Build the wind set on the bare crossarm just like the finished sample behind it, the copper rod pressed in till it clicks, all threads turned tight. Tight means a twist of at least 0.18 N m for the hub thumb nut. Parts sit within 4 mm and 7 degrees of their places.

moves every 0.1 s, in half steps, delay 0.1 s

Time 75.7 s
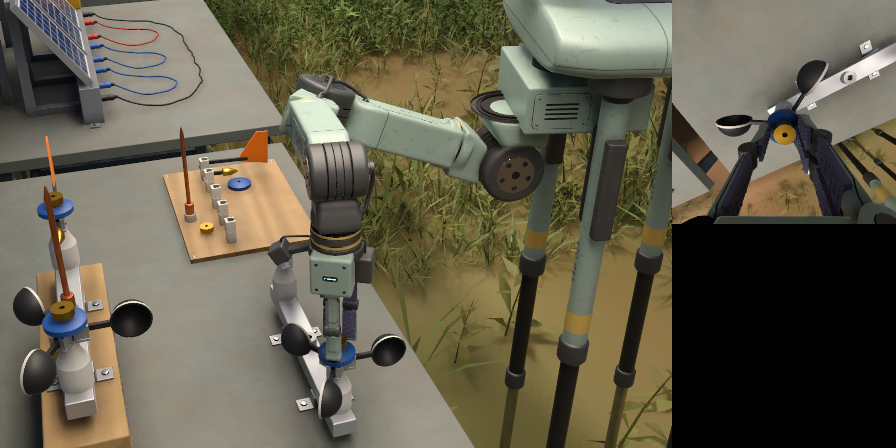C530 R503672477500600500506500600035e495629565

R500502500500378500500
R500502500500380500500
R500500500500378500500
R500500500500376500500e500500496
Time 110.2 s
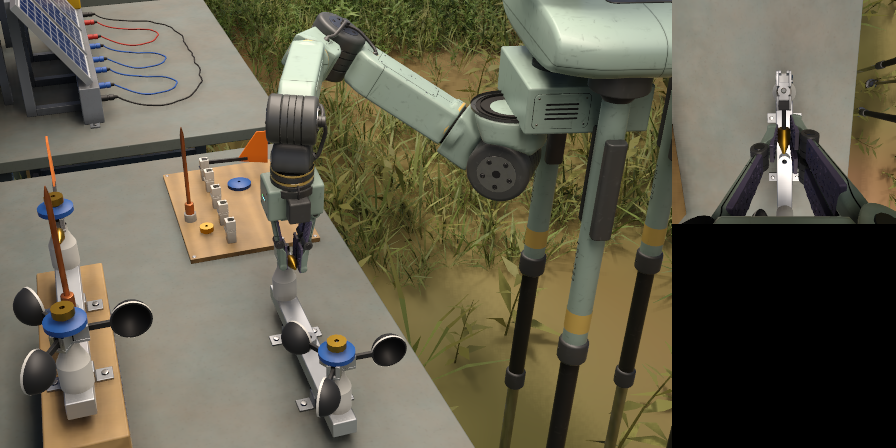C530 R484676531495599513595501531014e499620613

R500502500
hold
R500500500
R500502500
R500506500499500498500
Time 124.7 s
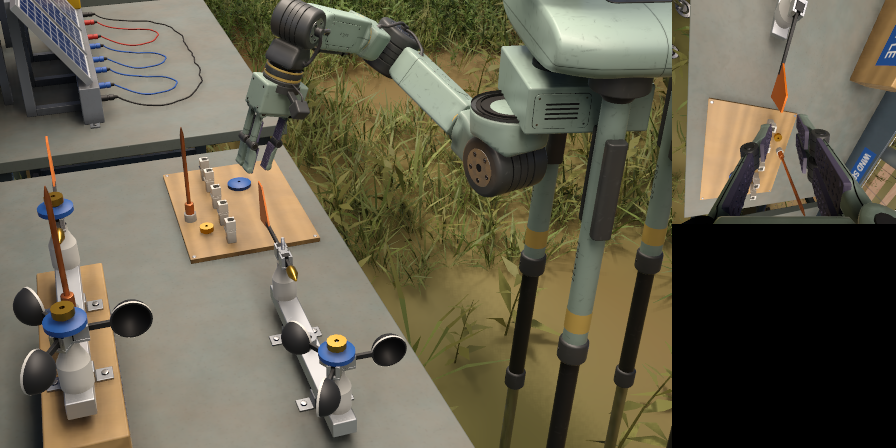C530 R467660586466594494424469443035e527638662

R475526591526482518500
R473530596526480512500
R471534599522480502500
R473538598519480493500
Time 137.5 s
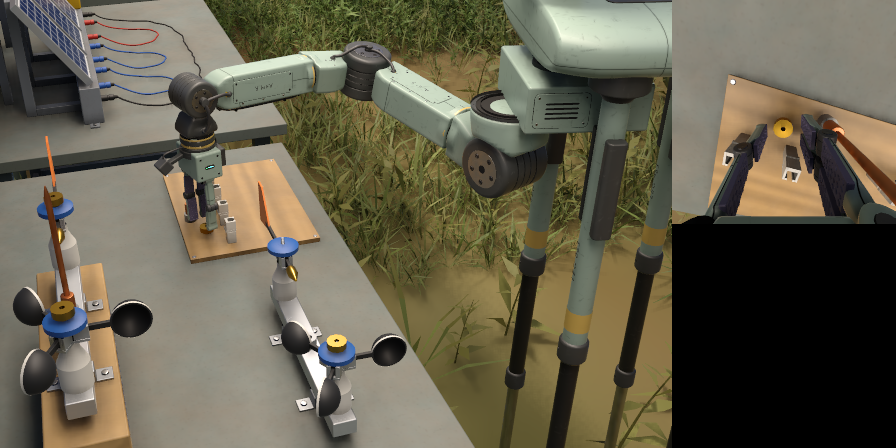C530 R438702608500600500443500582042e515647655

R500520500
R500512500
hold
hold
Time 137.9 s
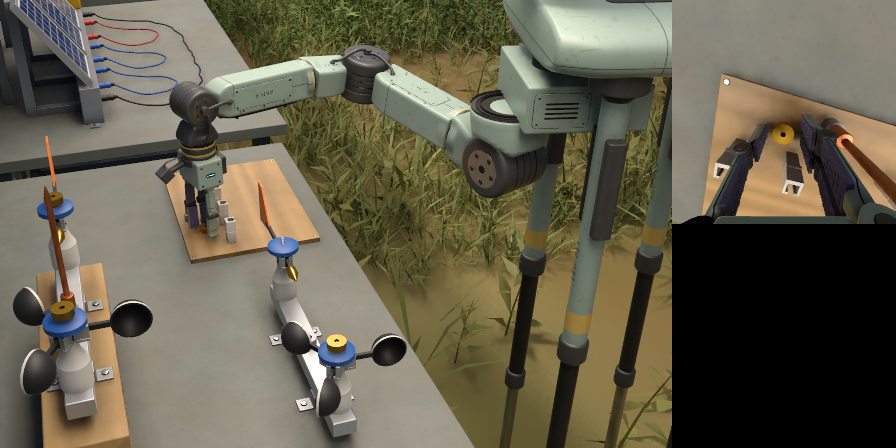C530 R438706608500600500443500582042e515649655

R500500500500500500476
hold
hold
hold
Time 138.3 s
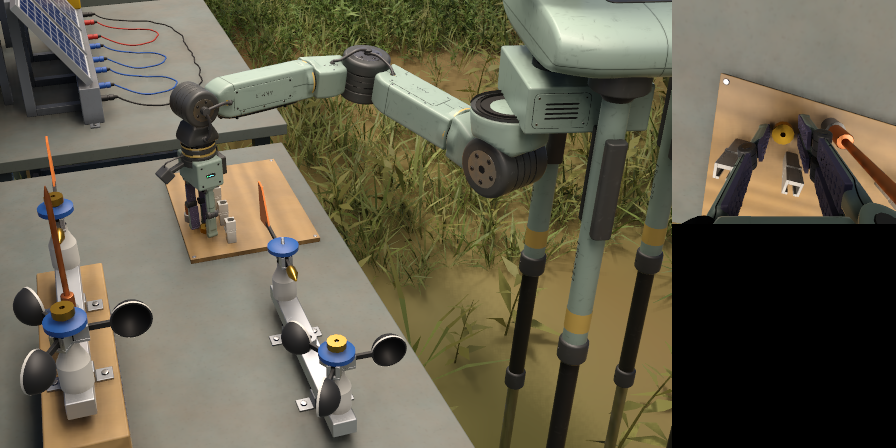C530 R438706608500600500443500582031e515649656

hold
hold
hold
R500500500500500500493
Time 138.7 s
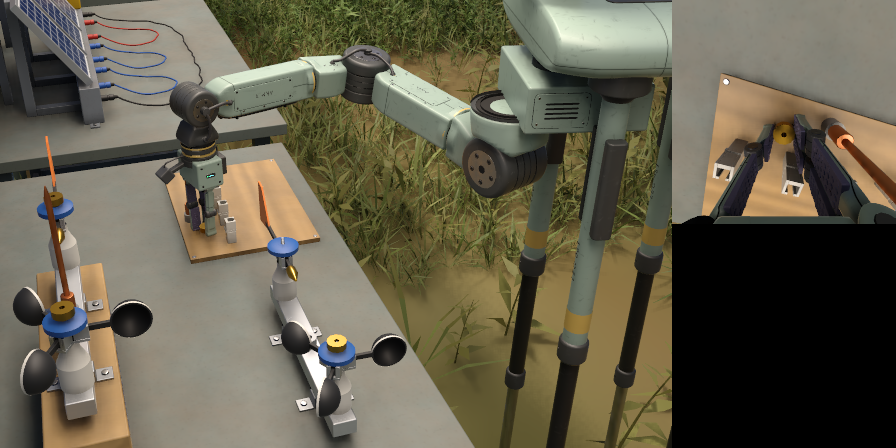C530 R438706608500600500443500582024e515649656

R500500500500500500504
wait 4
R500476500500498500500
R501452497501494502500
R505436492502478506500
R509438484502462510500
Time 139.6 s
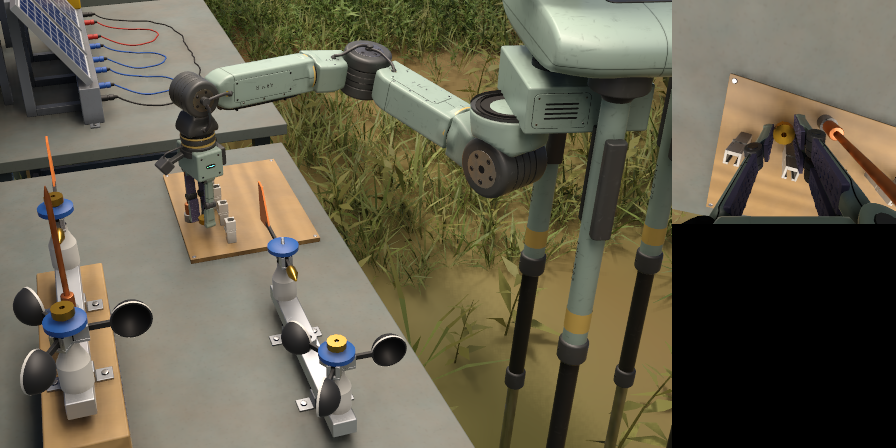C530 R438700608499600500440499580024e515646655

R511446479504448516500e517486511
R512456476506444517500
R512462476509444518500
R513464473510444520500
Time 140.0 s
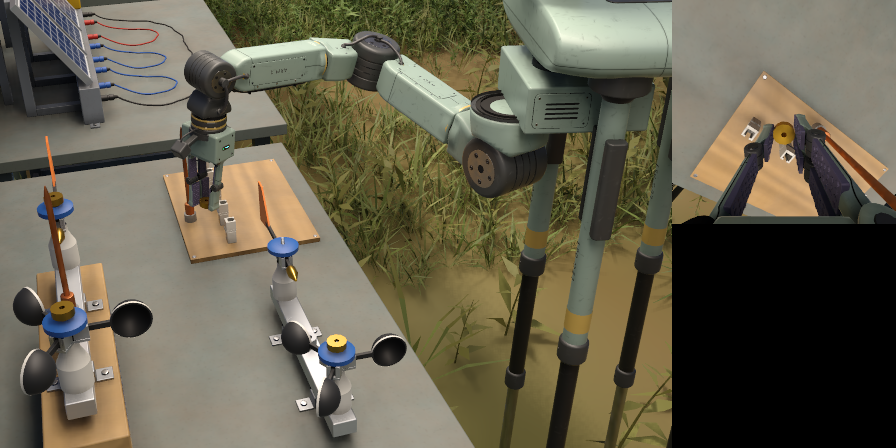C530 R440689603487599502415488552024e518643657

R516466470510444522500
R518470469512446519500
R518472468513444518500
R518472468515444518500
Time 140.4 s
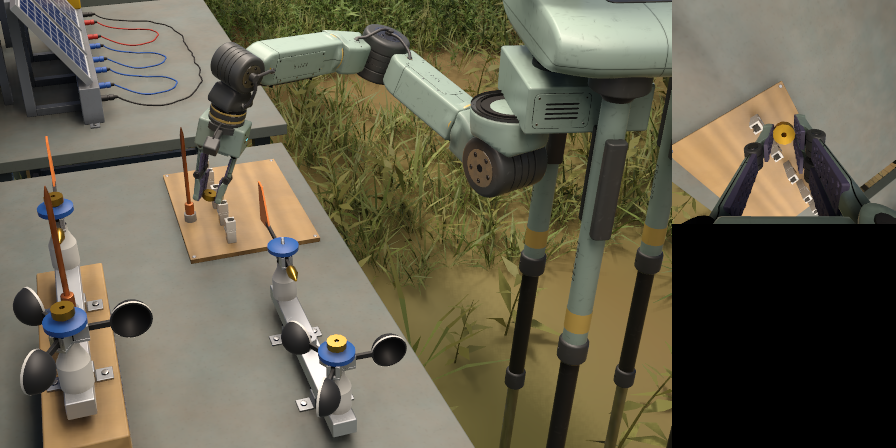C530 R444682597472596502405472512024e523640659

R519472465517446517500
R520474462519446516500
R522476462520446514500
R524476461521442511500
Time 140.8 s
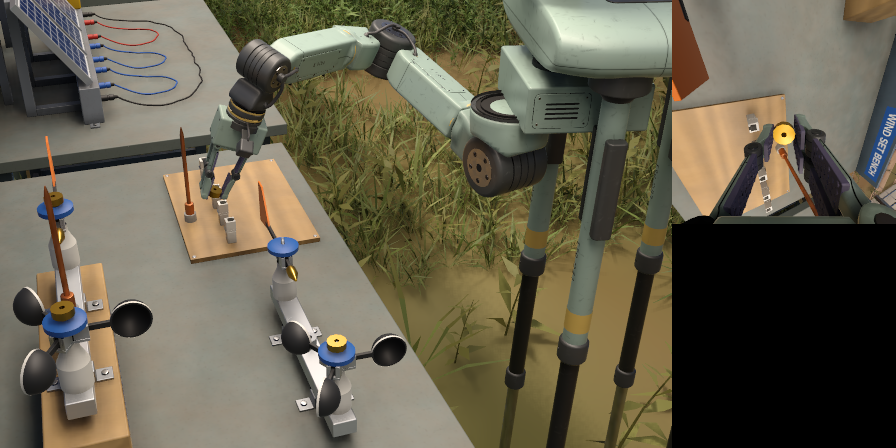C530 R448676589459591500413461470024e525638661

R524476461521444509500
R523478459522444507500
R522480457523444504500
R524482457524442501500
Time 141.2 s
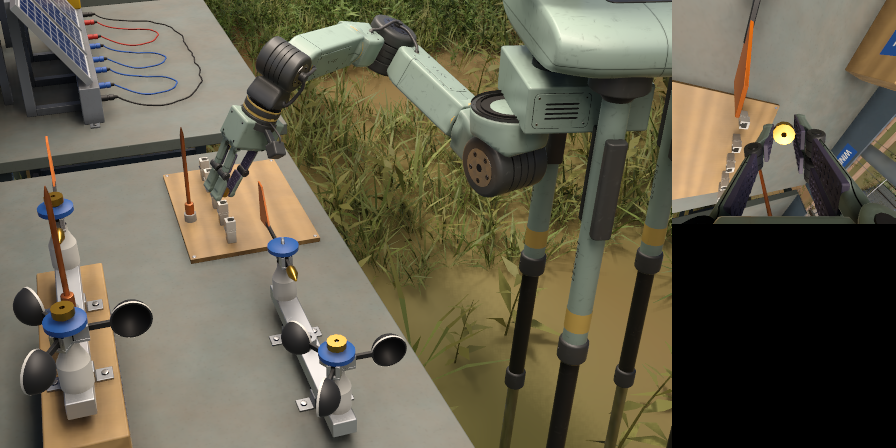C530 R453671581454589497435464433024e525636660

R527482458523442500500
R527482458523442498500
R525486458521444494500
R527486458522444491500
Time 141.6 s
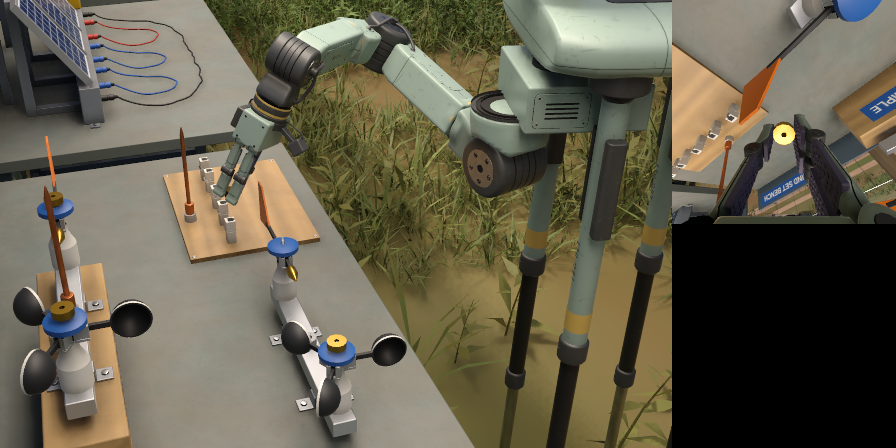C530 R458668572457590493470479407024e522633657

R525486458522446490500
R525488458521446488500
R527488458520442486500
R527490460518442485500
